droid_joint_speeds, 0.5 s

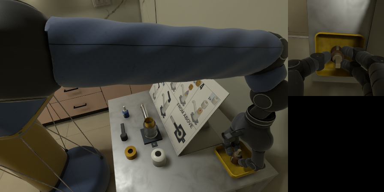R joints 106 20 -131 54 -70 32 20, 1018 -313 49, -1 0 -100, -24 97 0, 18, tips 0 -21 176, 15 20 178, -15 18 178. Torso joints 636. Base. Camera 768 -581 561, -8 77 -63, 99 1 -12

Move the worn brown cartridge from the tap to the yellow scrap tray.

[-0.02, 0.00, 0.00, -0.01, 0.00, 0.00, 0.00, 0.98, 0.000, 0.000, 0.000, 0.000, 0.000, 0.000, 0.000, 0.000, 0.000, 0.000, 0.000, 0.000, 0.000]
